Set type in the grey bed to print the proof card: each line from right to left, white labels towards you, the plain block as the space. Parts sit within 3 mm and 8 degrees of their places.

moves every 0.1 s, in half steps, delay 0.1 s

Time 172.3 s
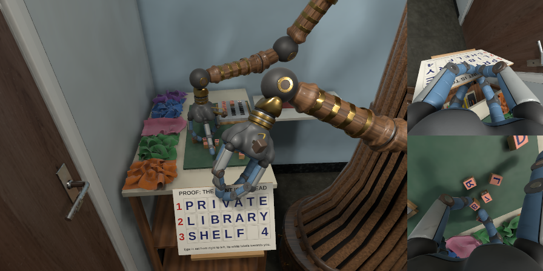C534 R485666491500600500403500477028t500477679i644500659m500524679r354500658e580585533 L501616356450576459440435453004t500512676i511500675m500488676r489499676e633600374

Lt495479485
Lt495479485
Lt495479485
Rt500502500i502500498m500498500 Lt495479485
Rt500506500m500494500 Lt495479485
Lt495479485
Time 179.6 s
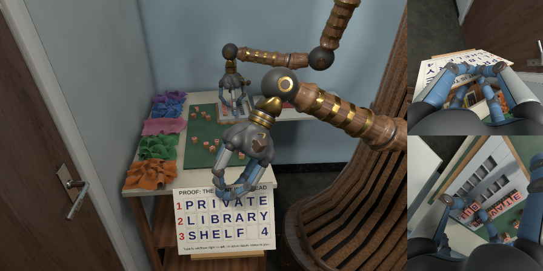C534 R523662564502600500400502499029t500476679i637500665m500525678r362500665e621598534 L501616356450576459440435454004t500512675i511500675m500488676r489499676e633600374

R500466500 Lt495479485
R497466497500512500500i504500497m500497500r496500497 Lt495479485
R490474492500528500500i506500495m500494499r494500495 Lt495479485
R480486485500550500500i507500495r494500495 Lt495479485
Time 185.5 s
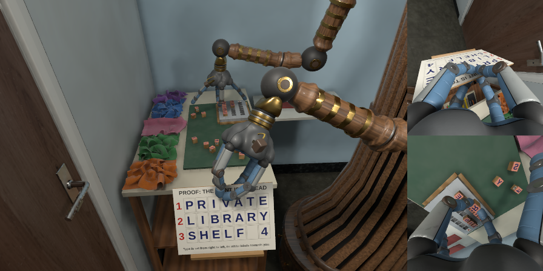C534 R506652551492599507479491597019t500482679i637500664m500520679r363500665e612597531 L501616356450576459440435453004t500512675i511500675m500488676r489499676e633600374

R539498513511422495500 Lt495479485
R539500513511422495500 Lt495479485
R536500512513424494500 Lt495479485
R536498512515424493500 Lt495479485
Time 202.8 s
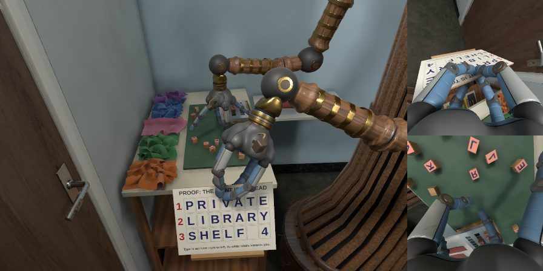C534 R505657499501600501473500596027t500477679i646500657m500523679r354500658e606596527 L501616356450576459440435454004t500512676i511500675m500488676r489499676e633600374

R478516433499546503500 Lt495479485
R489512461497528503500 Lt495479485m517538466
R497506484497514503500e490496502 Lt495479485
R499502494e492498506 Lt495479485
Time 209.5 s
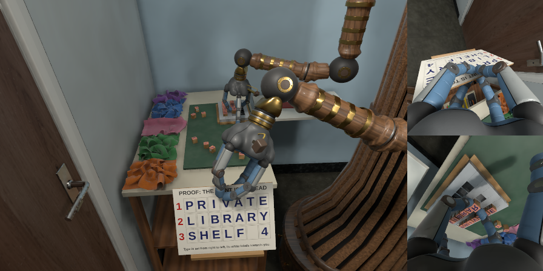C534 R524661547486598514401486497019t500481679i637500664m500519679r363500665e632601503 L501616356450576459440435453004t500512676i511500675m500488676r489499676e633600374

R495504509484500485500 Lt495479485
R492508512481500482500 Lt495479485
R494506511483500486500 Lt495479485
R497504508487500491500 Lt495479485
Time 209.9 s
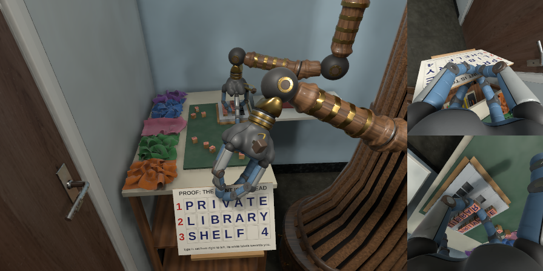C534 R524663548496600504400496498019t500481679i637500664m500519679r363500665e625601514 L501616356450576459440435453004t500512676i511500675m500488676r489499676e633600374

R501502502 Lt495479485
R502500499 Lt495479485
Lt495479485
Lt495479485
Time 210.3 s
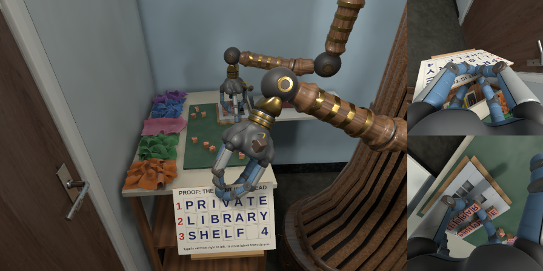C534 R523663548500600498400500498019t500481679i637500664m500519679r363500665e622600519 L502616356450576459440435454004t500512676i511500675m500488676r489499676e633600374

Lt495479485
Lt495479485
Rm500499499 Lt495479485
Rt500501500m500499500 Lt495479485
Rt500499500m500501500 Lt495479485
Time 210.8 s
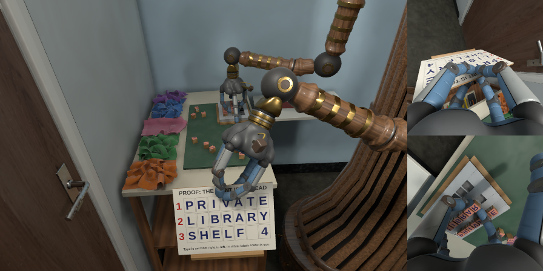C534 R523663548500600498400500498019t500481679i637500664m500520679r363500665e622600519 L501616356450576459440435454004t500512676i511500675m500488676r489499676e633600374

Rt500498500m500501500 Lt495479485
Rt500497500m500502500 Lt495479485
Rt500497500m500503500 Lt495479485
Rm500504500 Lt495479485r533516472
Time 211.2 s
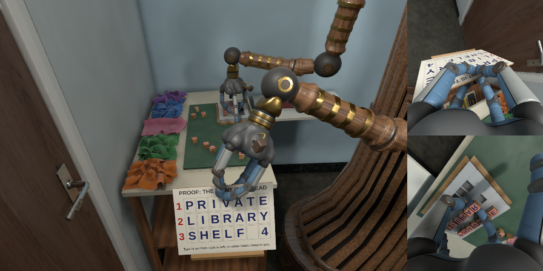C534 R523663548500600498400500498022t500479679i637500664m500520679r363500665e622600519 L501616356450576459440435453004t500512676i511500675m500488676r489499676e633600374

Rm500505501 Lt495479485
R502498499m500505501 Lt495479485
R502490499m500505502 Lt495479485
R502480499m500505502 Lt495479485
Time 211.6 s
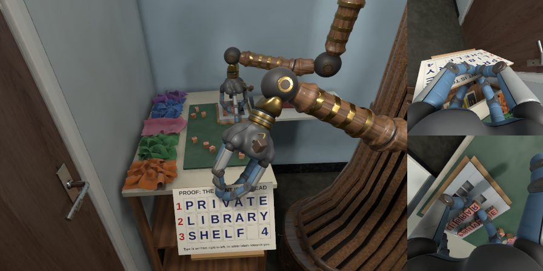C534 R523663548500600498400500498025t500477679i637500664m500521678r363500665e622600519 L502616356450576459440435454004t500512676i511500675m500488676r489499676e633600374

R501470502i501500499m500502501r499500499 Lt495479485
R496464502i505500497m500499500r495500496 Lt495479485
R482468504500496500500i507500495r493500495 Lt495479485
R459478507500492500500i506500495r494500495 Lt495479485
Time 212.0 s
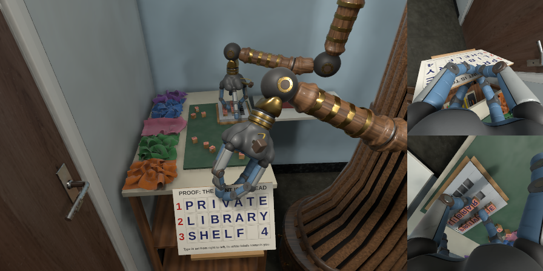C534 R523657548500600499400500498029t500477679i639500663m500525679r362500664e622600520 L501616356450576459440435453004t500512676i511500675m500488676r489499676e633600374

R431488513500488500500r496500497 Lt495479485
R409498517500486500500i504500497r498500498e422470590 Lt495479485
R402506520500484500500 Lt495479485
R400512521501484502500 Lt495479485
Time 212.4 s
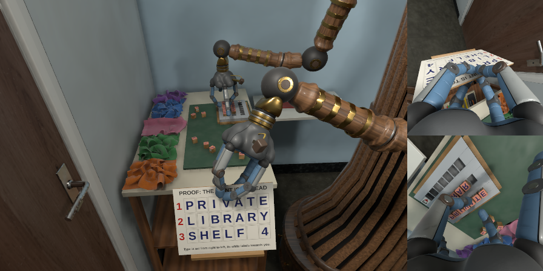C534 R508655551501600499401501489028t500476679i642500661m500524679r354500658e610596534 L502616356450576459440435453004t500512676i511500675m500488676r489499676e633600375

R403514518499484503500i502500499r497500497 Lt495479485
R413516515499486503500 Lt495479485
R439514510500490504500 Lt495479485
R465510505500494504500 Lt495479485
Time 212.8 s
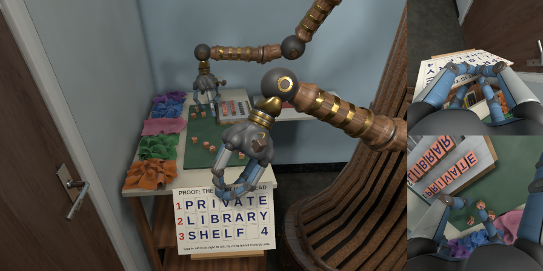C534 R487659555502600500402502478028t500476679i647500657m500524679r357500661e590586547 L501616356450576459440435454004t500512676i511500675m500488676r489499676e633600374

R486504504r495500496 Lt495479485
R498502501501498502500 Lt495479485
Rr497500497 Lt495479485
Lt495479485
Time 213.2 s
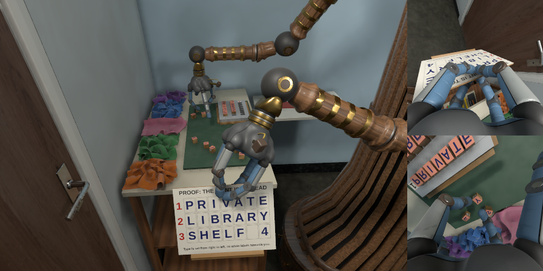C534 R482660556501600500403501475028t500476679i645500659m500524679r354500658e585583548 L502616356450576459440435454004t500512676i511500675m500488676r489499676e633600374

Rr501500500 Lt495479485
Lt495479485
Lt495479485
Rr499500500 Lt495479485
R502496499r500500501 Lt495479485
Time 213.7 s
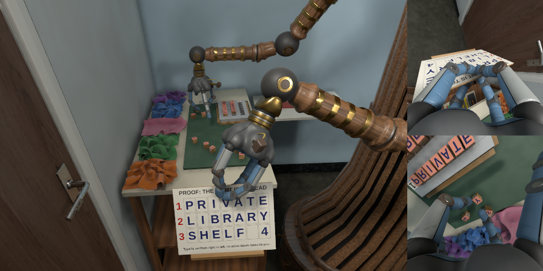C534 R482661556500600500403500475028t500476679i645500659m500524679r355500657e586583548 L501616356450576459440435454004t500512676i511500675m500488676r489499676e633600374

R501496497r500500501 Lt495478485
Lt495478485
Lt495479485
Rr499500499 Lt495479485
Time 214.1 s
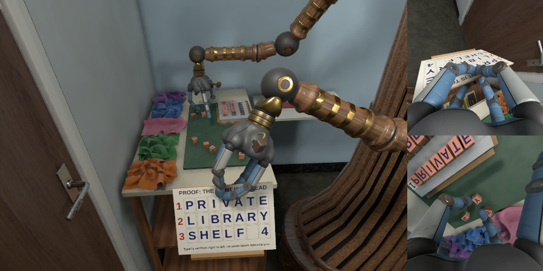C534 R482660556500600500403500475028t500476679i645500659m500524679r355500658e585583548 L501616356450576459440435454004t500512676i511500675m500488676r489499676e633600374

Lt495479484
R505504496 Lt495479484
R506516489 Lt495479485
R507522486500502500500 Lt495479485
R505522491 Lt495479485
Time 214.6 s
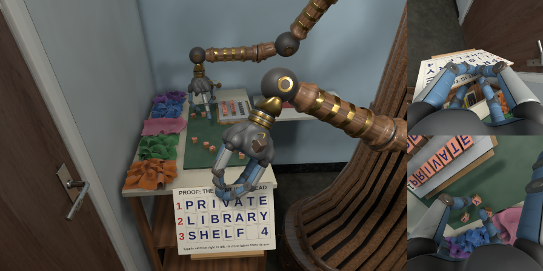C534 R482662555500600500403500475028t500476679i645500659m500524679r355500659e586584547 L501616356450576459440435454004t500512675i511500675m500488676r489499676e633600374

R504520498 Lt495479485
R502514499 Lt495479485
R502506499 Lt495479485
Lt495479485
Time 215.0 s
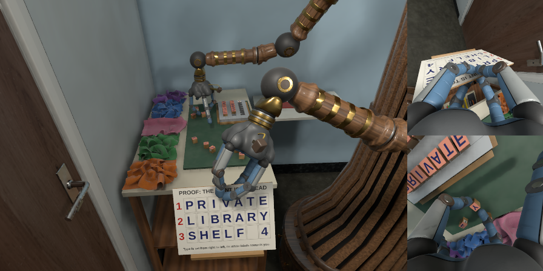C534 R482667554500600500403500475028t500476679i645500659m500524679r355500659e586584546 L501616356450576459440435454004t500512675i511500675m500488676r489499676e633600374

Lt495479485
Lt495479485
Rt500501500m500499500 Lt495479485
Rt500505500m500495500 Lt495479485
Lt495479485
Rt500506500m500494500 Lt495479485
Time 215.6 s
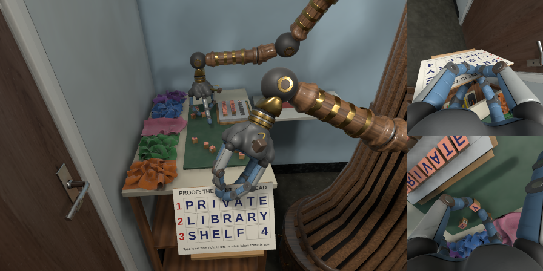C534 R482667554500600500403500475021t500480679i645500659m500521679r355500659e585584546 L501616356450576459440435454004t500512675i511500675m500488676r489499676e633600374

Rt500506500m500494500 Lt495479485
Rt500502499m500496498r500500499 Lt495479485
Rt500502498i498500501r501500501 Lt495479485
R502494499i497500502r502500502 Lt495479485
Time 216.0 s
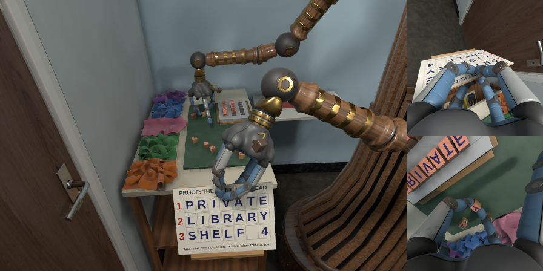C534 R482667554500600500403500475019t500481680i645500659m500520680r357500660e586584546 L502616356450576459440435454004t500512675i511500675m500488676r489499676e633600374

R502482499i497500502 Lt495479485
R504468500 Lt495479485
R504458500i503500497r501500501 Lt495479485
R514458496501502502500 Lt495479485
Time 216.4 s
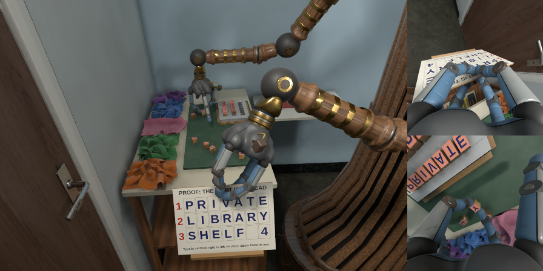C534 R483662554500600500403500476019t500481679i636500666m500520679r358500661e586584546 L501616356450576459440435454004t500512675i511500675m500488676r489499676e633600374

R531462490503504503500 Lt495479485
R560468482505508506500e564536477 Lt495479485
R589468473509514509500 Lt495479485
R601476470510516508500 Lt495479485
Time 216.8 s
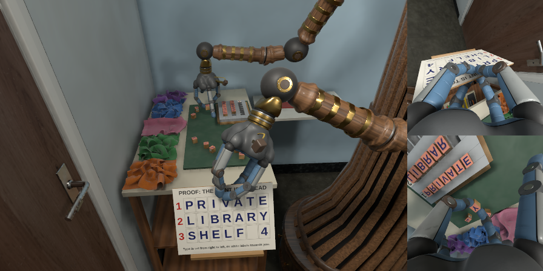C534 R491654551496600503402497480019t500481679i635500667m500520679r359500662e595589543 L501616356450576459439435454004t500512675i511500675m500488676r489499676e633600374

R595488468509514509500 Lt495479485
R588500471508514507500 Lt495479485
R582510474510514507500 Lt495479485
R579514475508514507500 Lt495479485
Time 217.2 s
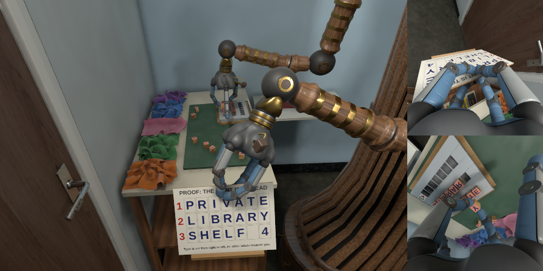C534 R511652545489599510401490491019t500481679i635500667m500520679r359500662e618600524 L502616356450576459440435453004t500512675i511500675m500488676r489499676e633600374

R566516481507510506500 Lt495479485
R545514488506506504500 Lt495479485
R525510493503504501500 Lt495479485
R512506497502502499500 Lt495479485
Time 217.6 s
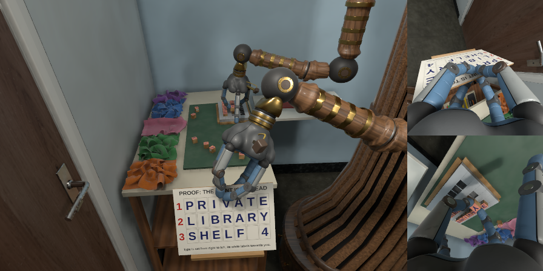C534 R523655542485598515401486497019t500481679i635500667m500520679r359500662e632601503 L502616356450576459440435453004t500512675i511500675m500488676r489499676e633600375

Lt495479485
Lt495479485
Lt495479485
Lt495479485
Lt495479485
Lt495479485
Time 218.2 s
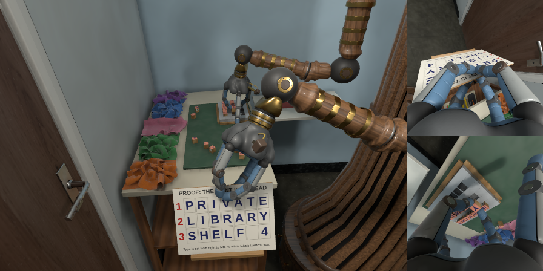C534 R524656542486598515401486497019t500481679i635500667m500520679r359500662e633601502 L502616356450576459440435453004t500512675i511500675m500488676r489499676e633600375

Lt495479485
Lt495479485
Lt495479485
R503500501 Lt495479485
Lt495479485
Lt495479485
Lt495479485r533515472
Lt495479485
R503502501 Lt495479485
R501510502499502498500 Lt495479485
R501516502 Lt495479485
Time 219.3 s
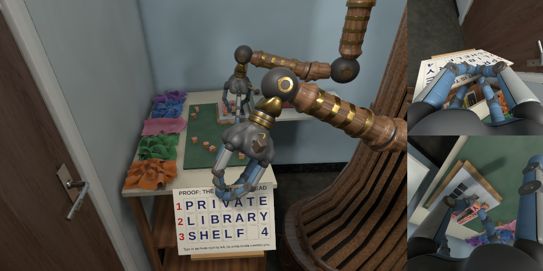C534 R524656542486598515401486497019t500481679i635500667m500520679r359500662e633601502 L501616356450576459440435453004t500512675i511500675m500488676r489499676e633600375

R503516501499502498500 Lt495479485
R503514501 Lt495479485
R503512501 Lt495479485
R503510501 Lt495479485
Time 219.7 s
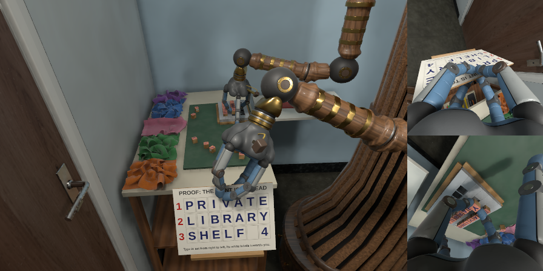C534 R524660542488598515401488499019t500481679i635500667m500520679r359500662e632601503 L501616356450576459440435453004t500512675i511500675m500488676r489499676e633600375

Lt495479485
R504500498 Lt495479485
R506500495 Lt495479485
R506500495499500498500 Lt495479485
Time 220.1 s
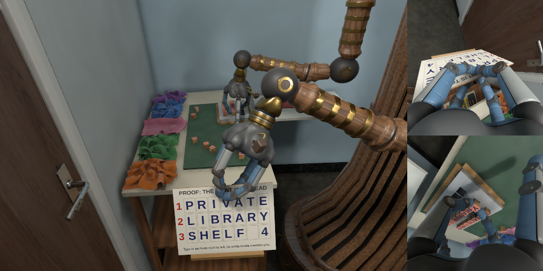C534 R524661542488598515401488499019t500481679i635500667m500520679r359500662e632601502 L501616356450576459440435453004t500512675i511500675m500488676r489499676e633600375

R503500501493500494500 Lt495479485
R498502505486500489500 Lt495479485
R493506510481500482500 Lt495479485
R492506512481500482500 Lt495479485
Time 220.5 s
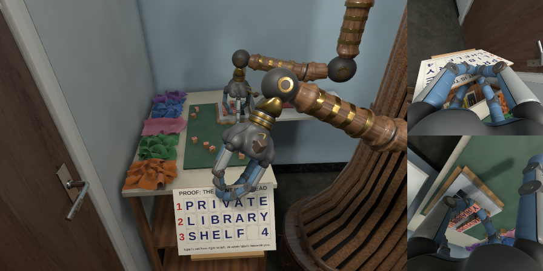C534 R524662541492599510400492499019t500481679i635500667m500520679r359500662e630601506 L502616356450576459440435453004t500512675i511500675m500488676r489499676e633600375

R496506511486500489500 Lt495479485
R498504505493500494500 Lt495479485
R501500502497500497500 Lt495479485
Lt495479485
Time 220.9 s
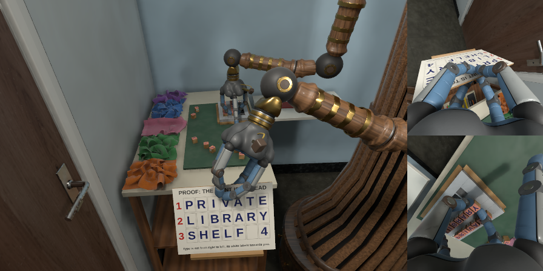C534 R523663543502600501400502500019t500481679i635500667m500520679r359500662e623601517 L501616356450576459439435454004t500512675i511500675m500488676r489499676e633600374

Lt495479485
Lt495479485
Rt500502499i504500497m500498499 Lt495479485
Rt500501500i501500499m500499500 Lt495479485
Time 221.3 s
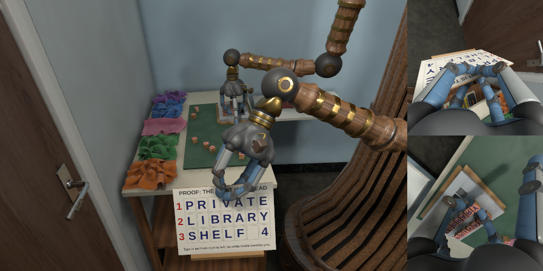C534 R523663543502600500400502500019t500481679i635500667m500520679r359500662e623601518 L502616356450576459440435453004t500512675i511500675m500488676r489499676e633600374

Rt500499500i501500500m500501500 Lt495479485
Rt500498500m500502500 Lt495479485
R502500499t500498500i501500499m500503500 Lt495479485
Rt500497500i499500501m500504500 Lt495479485
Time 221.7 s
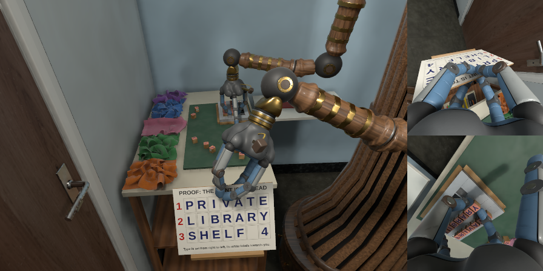C534 R523663543502600500400502500021t500480680i635500667m500520679r359500662e623601518 L502616356450576459440435453004t500512675i511500675m500488676r489499676e633600374

Rt500497500i497500502m500505501 Lt495479485
Ri498500502m500506501 Lt495479485
Ri501500500m500507502 Lt495479485
Ri501500500m500507502 Lt495479485
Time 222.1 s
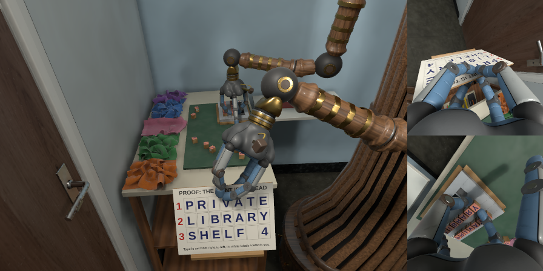C534 R523663543502600500400502500025t500477680i633500668m500521678r359500662e623601518 L502616356450576459440435454004t500512675i511500675m500488676r489499676e633600374

R501496502i502500499m500508502 Lt495479485
R500490500 Lt495479485
R500480500m500508503 Lt495479485
R502470499 Lt495479485
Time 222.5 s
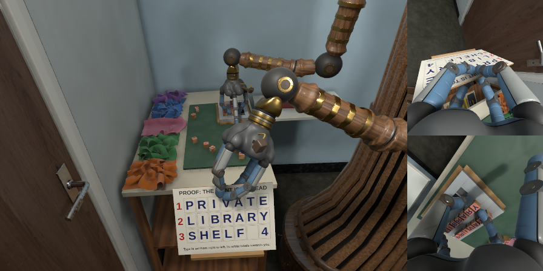C534 R523662543502600500400502500029t500476680i635500667m500525678r359500662e623601518 L502616356450576459440435453004t500512675i511500675m500488676r489499676e633600375

R496466502500496500500i504500497m500499501r499500499 Lt495479485
R478470505500490500500i507500494m500495499r497500497 Lt495479485
R454478510500480500500t500500499i510500492r496500496 Lt495479485
R424490517498468501500i509500492m500496499 Lt495479485
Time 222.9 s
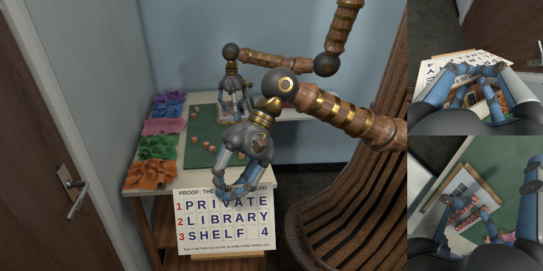C534 R521656543502600500400502496032t500476680i636500666m500528680r359500662e620600521 L502616356450576459440435453004t500512675i511500675m500488676r489499676e633600374

R402496520498460501500i509500492 Lt495479485
R394498522498456501500i505500496 Lt495479485
R393500520499454503500i505500496e402446579 Lt495479485
R393504520497454503500i504500496e402440569 Lt495479485
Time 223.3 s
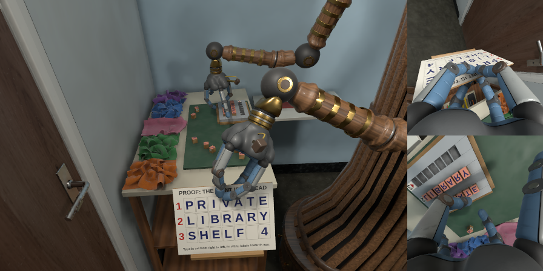C534 R501655547502600500405502468028t500476679i642500661m500524679r359500662e603593538 L501616356450576459440435454004t500512675i511500675m500488676r489499676e633600375

R395510521497456503500e398436551 Lt495479485
R396516518500458504500i502500498e397432534 Lt495479485
R407516518500462504500i504500496 Lt495479485
R437514511500472504500 Lt495479485
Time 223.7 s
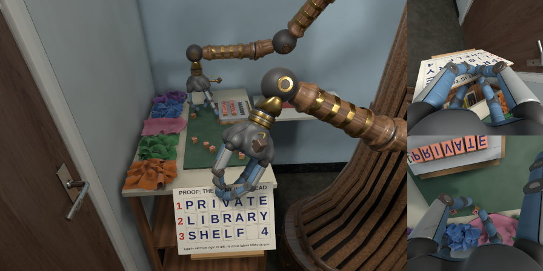C534 R477658551502600500421502439028t500476679i643500660m500524679r360500662e580579550 L502616356450576459440435454004t500512675i511500675m500488676r489499676e633600374

R466510507500484504500i504500496 Lt495479485
R488504503 Lt495479485
R496498502499498503500 Lt495479485
Lt495479485
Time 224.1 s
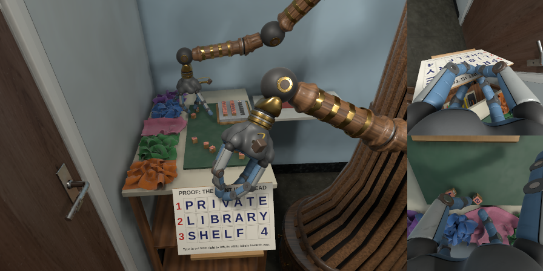C534 R467660554501600500431501428028t500476679i643500660m500524679r360500662e570571551 L501616356450576459440435454004t500512675i511500675m500488676r489499676e633600374

R502500499 Lt495479485
Lt495479485
Lt495479485
Lt495479485
